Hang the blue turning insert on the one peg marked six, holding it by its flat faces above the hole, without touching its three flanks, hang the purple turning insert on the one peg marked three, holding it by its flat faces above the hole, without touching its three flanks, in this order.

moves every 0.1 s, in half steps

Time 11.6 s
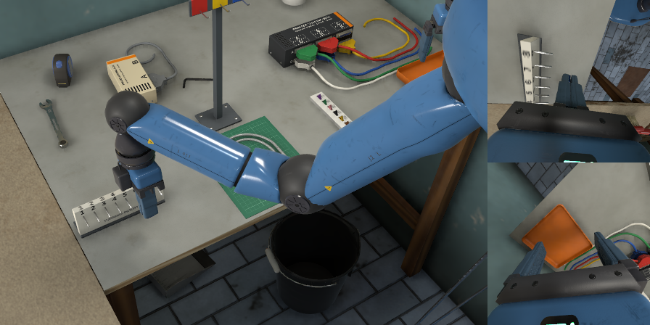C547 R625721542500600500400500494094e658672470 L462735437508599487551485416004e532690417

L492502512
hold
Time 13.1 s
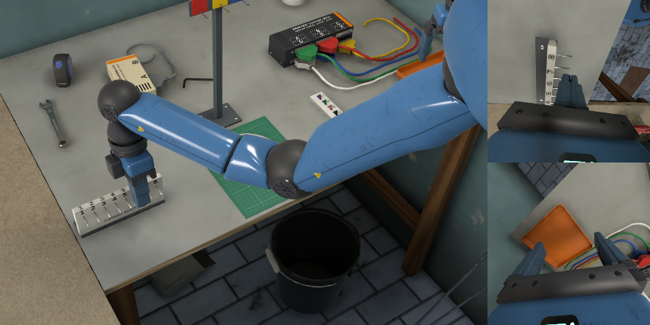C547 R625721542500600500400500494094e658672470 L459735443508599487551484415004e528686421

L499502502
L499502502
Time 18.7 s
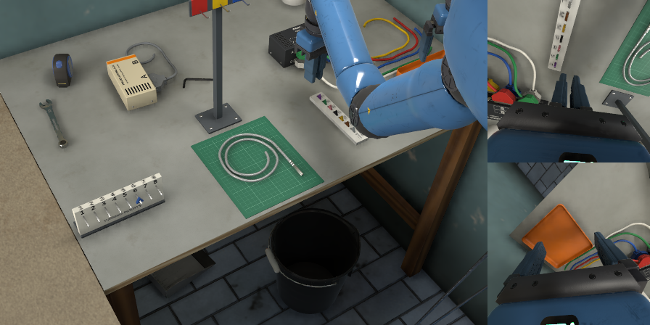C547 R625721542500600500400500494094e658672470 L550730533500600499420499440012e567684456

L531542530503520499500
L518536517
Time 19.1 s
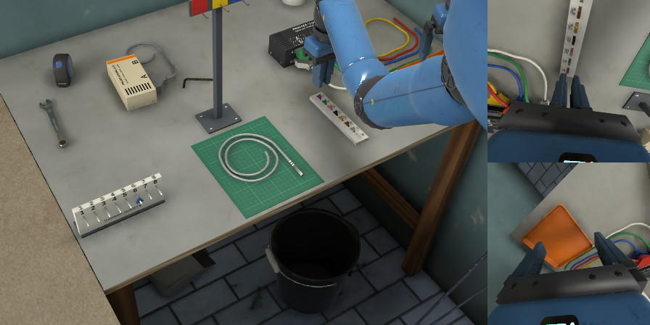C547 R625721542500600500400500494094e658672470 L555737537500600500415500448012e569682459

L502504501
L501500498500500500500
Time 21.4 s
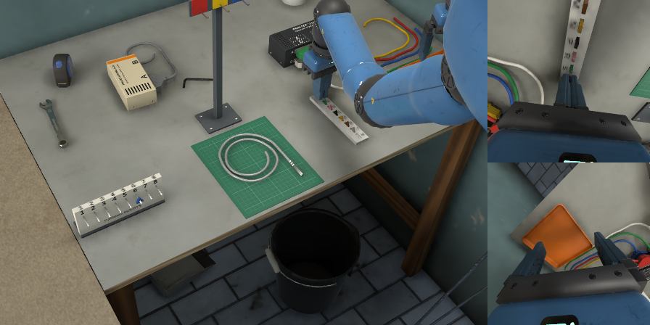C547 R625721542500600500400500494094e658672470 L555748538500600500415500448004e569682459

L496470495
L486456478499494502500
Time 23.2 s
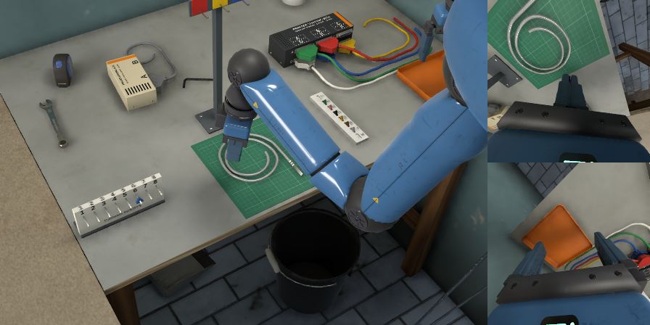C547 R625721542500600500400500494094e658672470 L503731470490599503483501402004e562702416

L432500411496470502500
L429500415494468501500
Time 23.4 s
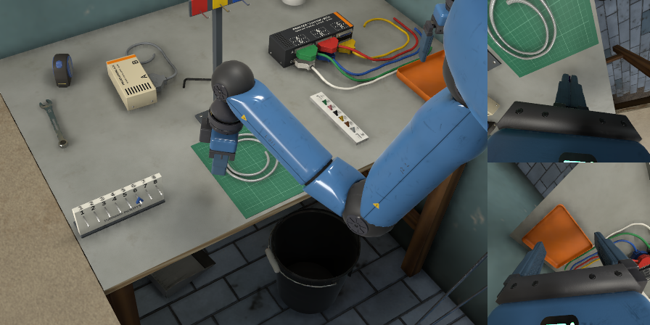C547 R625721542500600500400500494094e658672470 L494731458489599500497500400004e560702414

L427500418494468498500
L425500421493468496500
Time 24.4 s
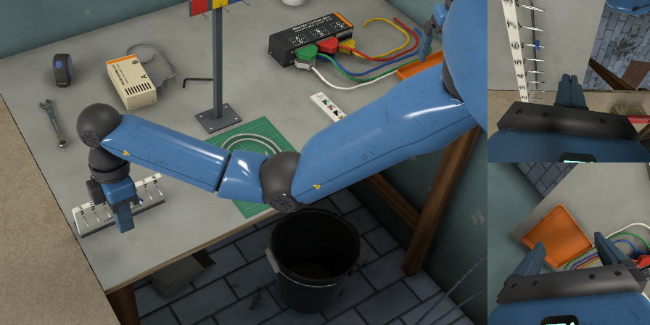C547 R625721542500600500400500494094e658672470 L451734427508599487549484415004e523684414

L474506514
L488504514
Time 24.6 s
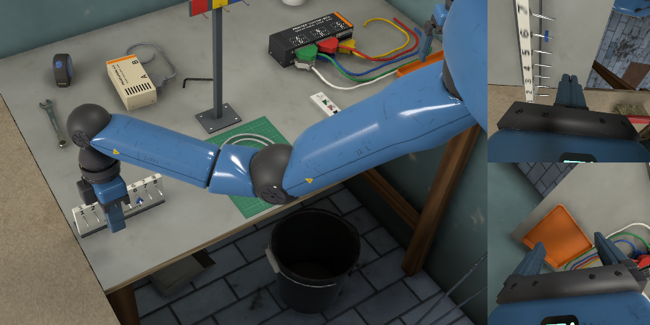C547 R625721542500600500400500494094e658672470 L448735428508599487551484416004e521682415

L497500508500500500500
hold
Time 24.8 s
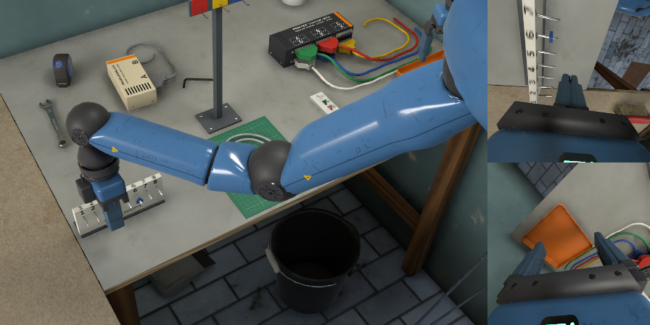C547 R625721542500600500400500494094e658672470 L448735429508599487551484416004e520681416

hold
L496500507
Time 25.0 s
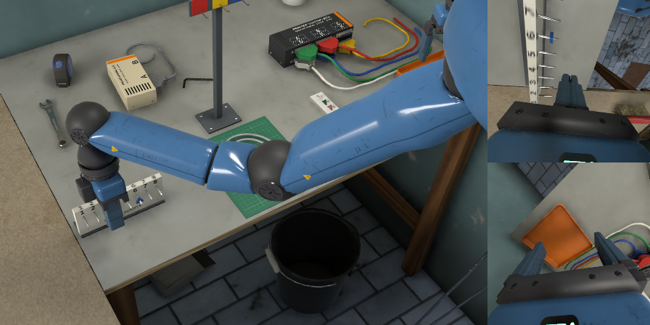C547 R625721542500600500400500494094e658672470 L448735429508599487551484416004e520681416

L491500513
L491498518
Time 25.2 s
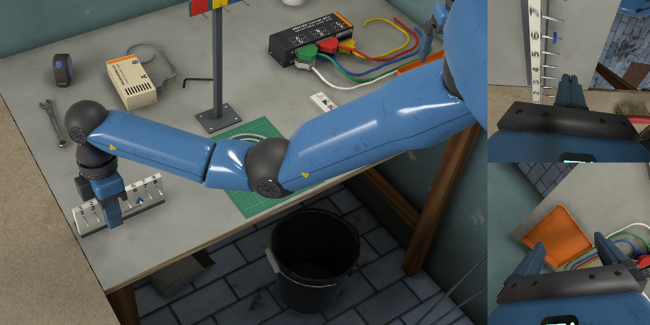C547 R625721542500600500400500494094e658672470 L447735430508599487551484416004e519680417

L492500516
L494500513
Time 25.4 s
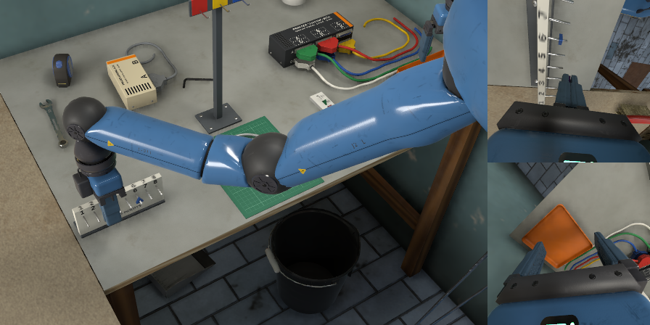C547 R625721542500600500400500494094e658672470 L446736432508599487551484416004e518678418

L496498509
L496498507
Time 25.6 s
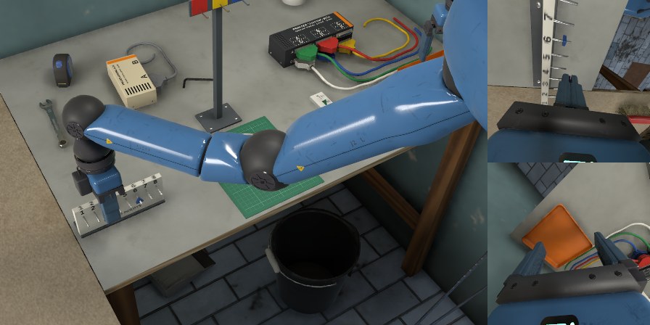C547 R625721542500600500400500494094e658672470 L445736433508599487551484416004e517677418

L496498507
L496500507
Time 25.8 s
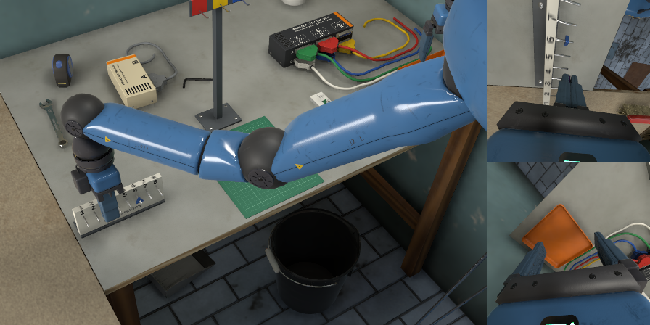C547 R625721542500600500400500494094e658672470 L445735434508599487551484416004e517677419

L497500505
L498500503
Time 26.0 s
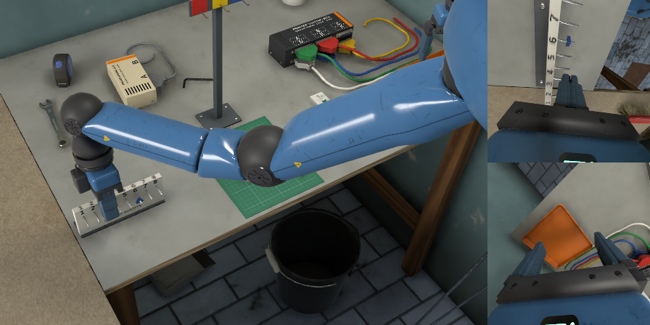C547 R625721542500600500400500494094e658672470 L445736434509599486551484416004e516676419

L498502503
hold
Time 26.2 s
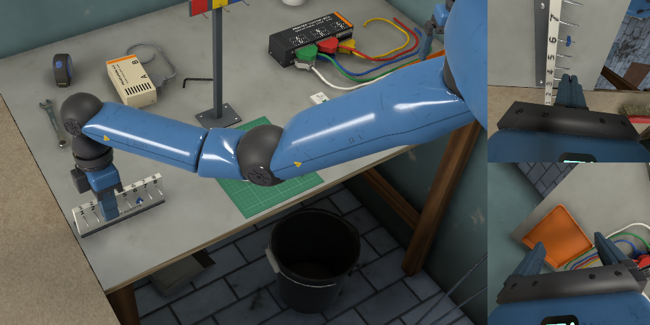C547 R625721541500600500400500494094e658672470 L445736434508599486551484416004e516676419

L498504503
L497504505503500502500
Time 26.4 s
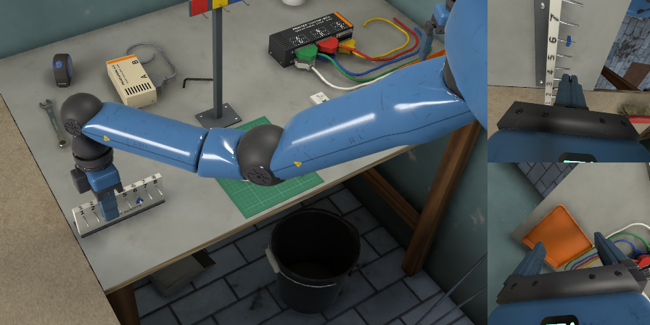C547 R625721541500600500400500494094e658672470 L444736435508599486551484416004e516676419

L498502503505500503500
L500502500508500506500
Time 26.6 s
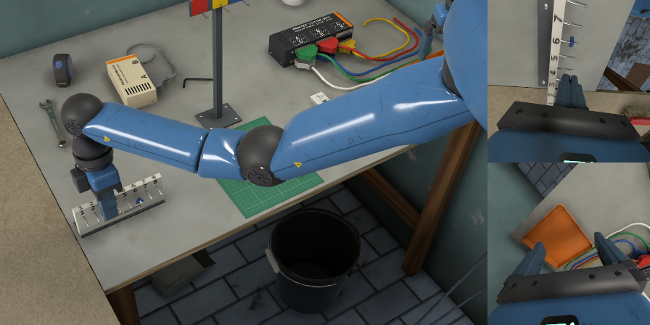C547 R625721542500600500400500494094e658672470 L444736435507599488551486415004e516676419

L500502500510500507500
L500502500507500504500
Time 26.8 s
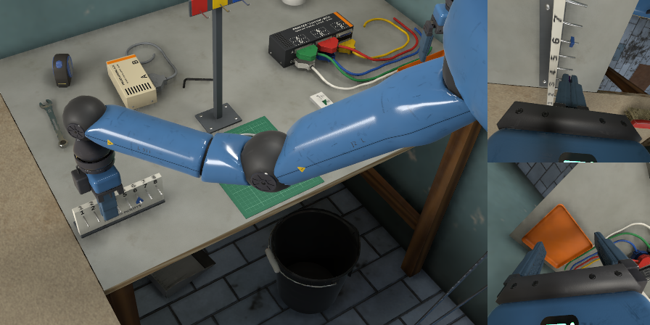C547 R625721542500600500400500494094e658672470 L444736436504600492552491415004e518678418

L501502498503500502500
hold
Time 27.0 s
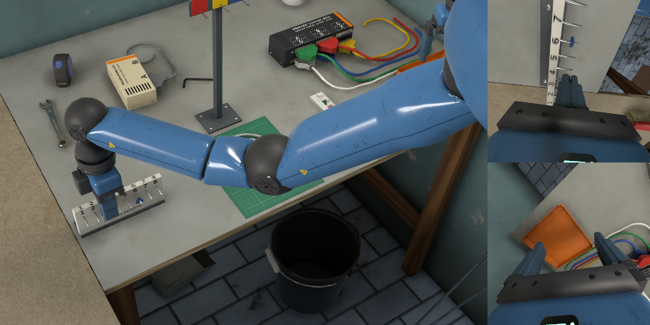C547 R625721542500600500400500494094e658672470 L444736435503600494552493415004e519679417

hold
L499502502502500501500
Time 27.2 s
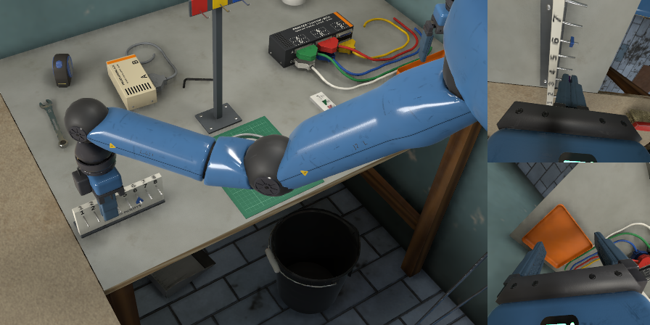C547 R625721542500600500400500494094e658672470 L444736435503600494552493415004e519679417

L498500503505500503500
L497500505507500504500
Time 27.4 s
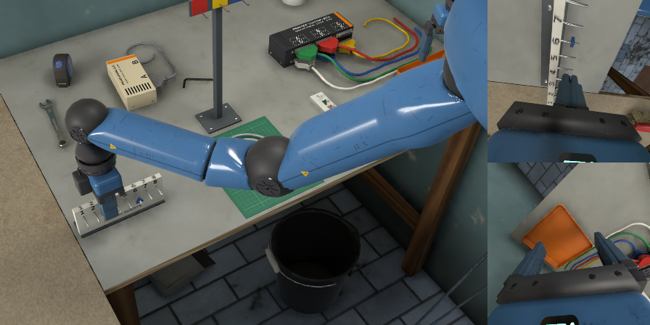C547 R625721542500600500400500494094e658672470 L444736436503600495552494415004e519680417

L496500507508500503500
L497500505506500502500
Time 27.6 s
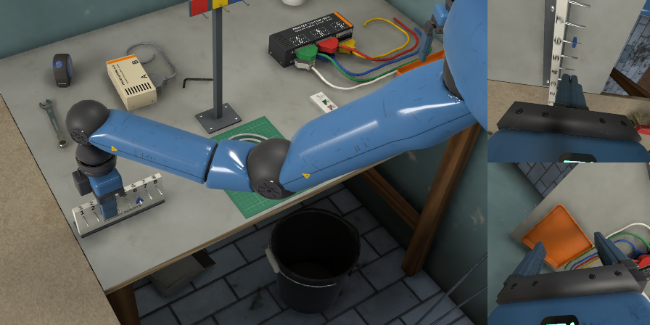C547 R625721542500600500400500494094e658672470 L443736436501600497552497415004e520680416

L497500505503500502500
hold
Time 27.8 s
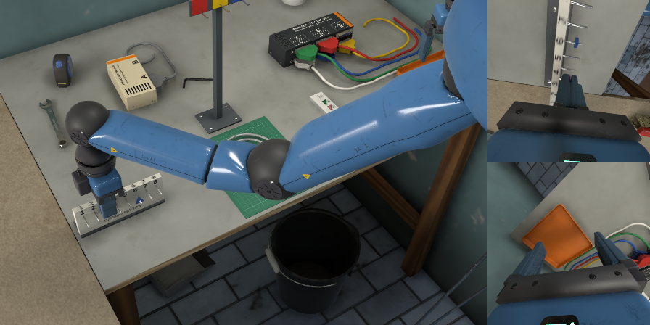C547 R625721542500600500400500494094e658672470 L443736437500600500552500415004e520681416

hold
hold
L500500500502500501510
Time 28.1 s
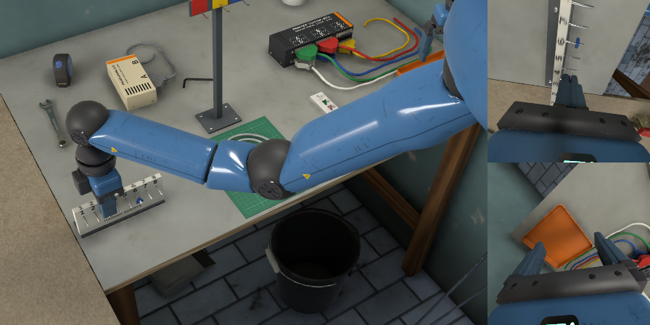C547 R625721542500600500400500494094e658672470 L443736437500600500552500415004e520681416

L500500500502500501508
hold
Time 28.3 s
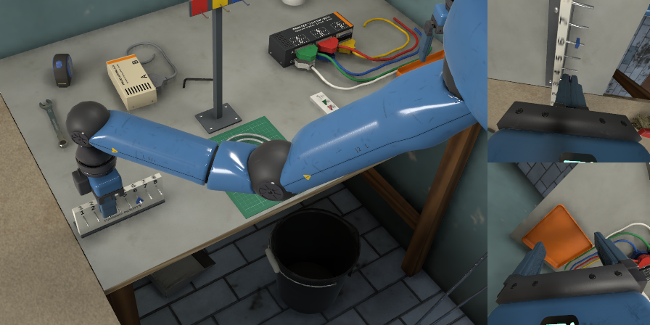C547 R625721542500600500400500494094e658672470 L443736437500600500552501414004e520681416

hold
hold
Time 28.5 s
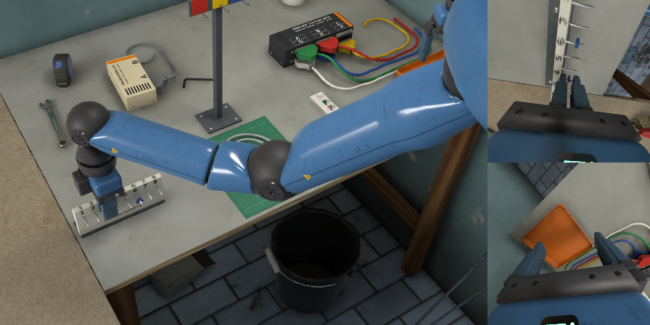C547 R625721542500600500400500494094e658672470 L443736437500600500552500415014e520681416

hold
hold
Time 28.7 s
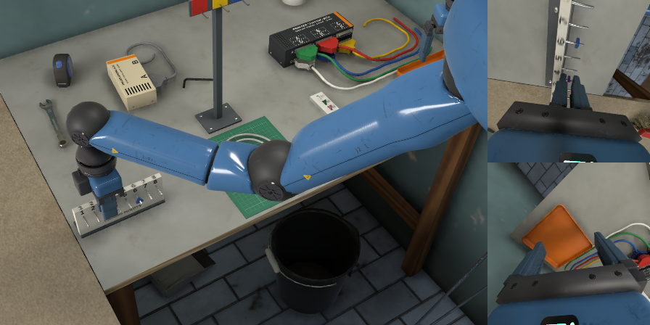C547 R625721542500600500400500494094e658672470 L443736437500600500552501415012e520681416

hold
L501478498
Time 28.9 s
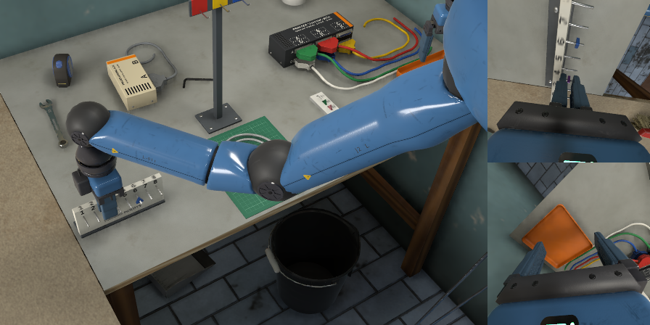C547 R625721542500600500400500494094e658672470 L443736437500600500552500415012e520681416

L502458494
L511444481
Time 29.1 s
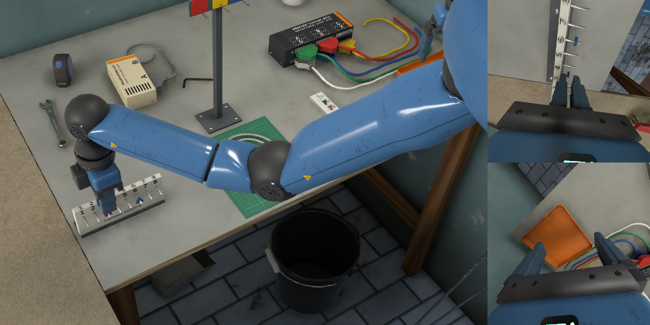C547 R625721542500600500400500494094e658672470 L443730436499600500552501414012e520681416

L523436465
L532440449499498504500
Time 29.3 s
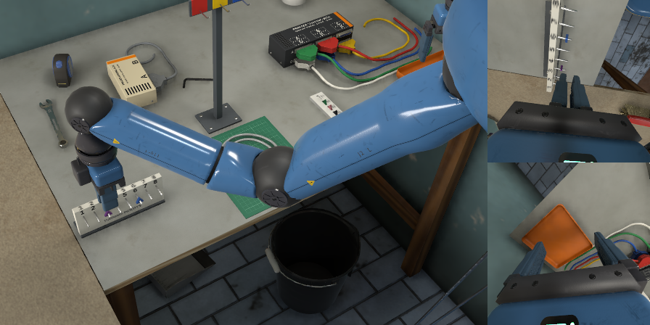C547 R625721542500600500400500494094e658672470 L446723432498600501552501415012e522683414

L534450441501500510500
L532460444503500517500
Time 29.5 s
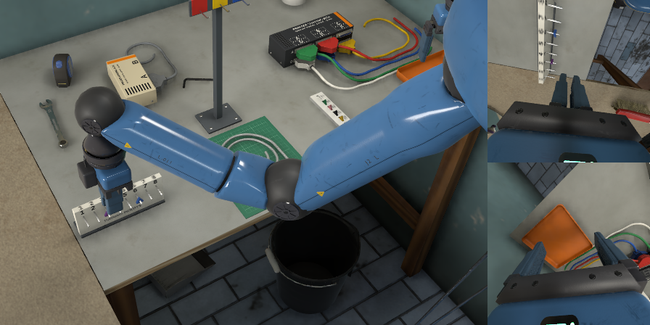C547 R625721542500600500400500494094e658672470 L450718425493600501552505415012e526686411

L527470453504500519500
L519480464502500516500
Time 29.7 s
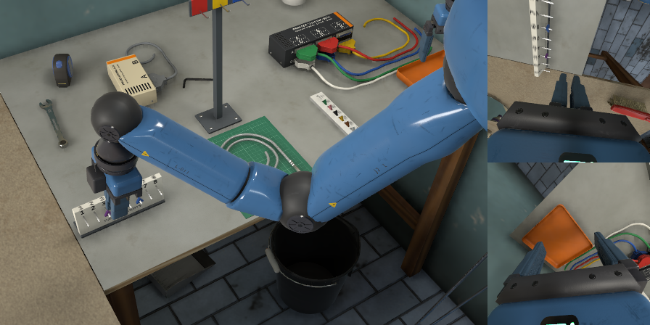C547 R625721542500600500400500494094e658672470 L452715421486599503551510415012e531690408

L512486474499500512500
L506494487
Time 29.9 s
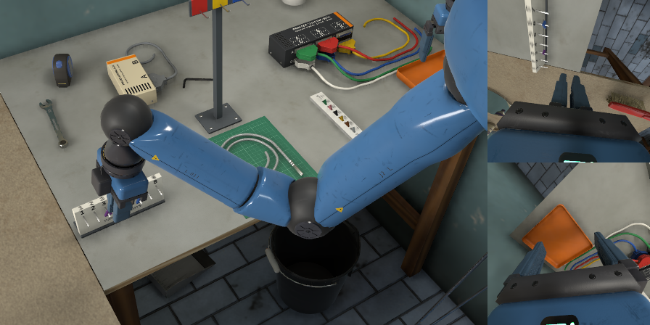C547 R625721542500600500400500494094e658672470 L453713418482598503551512415012e534692406

hold
hold
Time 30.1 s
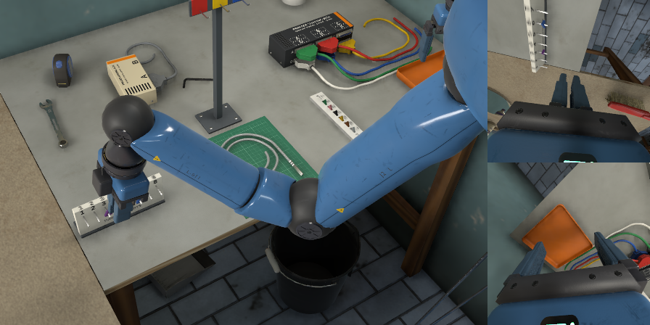C547 R625721542500600500400500494094e658672470 L453714418482598503551512415012e534693406

hold
L501498498
hold
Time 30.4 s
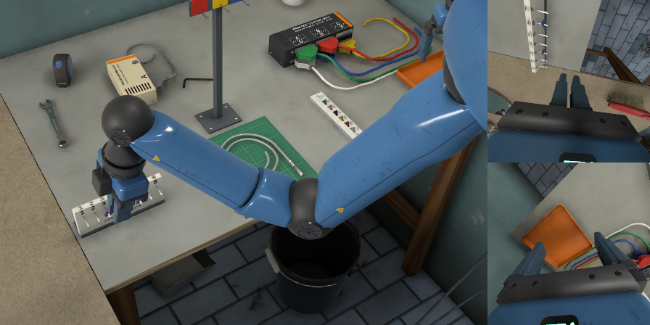C547 R625721542500600500400500494094e658672470 L453714418482598503551512415012e534693406

hold
hold
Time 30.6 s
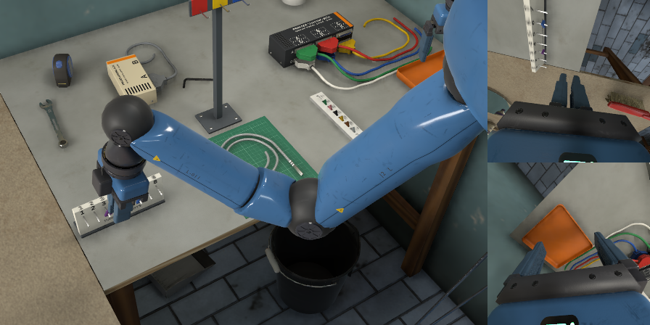C547 R625721542500600500400500494094e658672470 L453714418482598503551512415012e534693406

hold
hold
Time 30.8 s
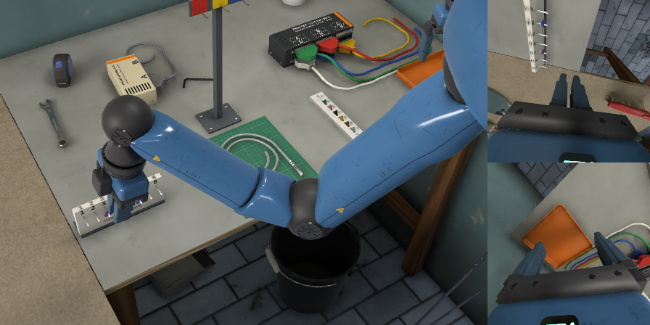C547 R625721542500600500400500494094e658672470 L453714418482598503551512415012e534693406

hold
hold
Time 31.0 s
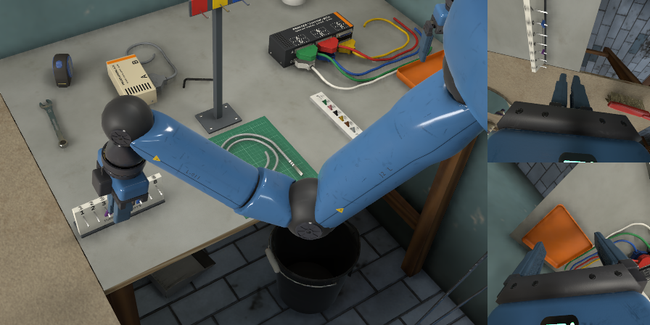C547 R625721542500600500400500494094e658672470 L453714418482598503551512415012e534693406

hold
hold
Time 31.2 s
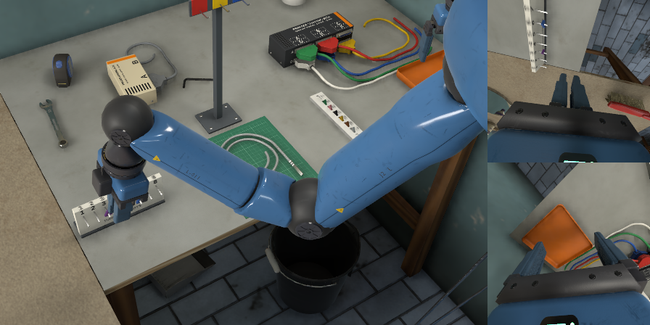C547 R625721542500600500400500494094e658672470 L453714418482598503551512415012e534693406

done
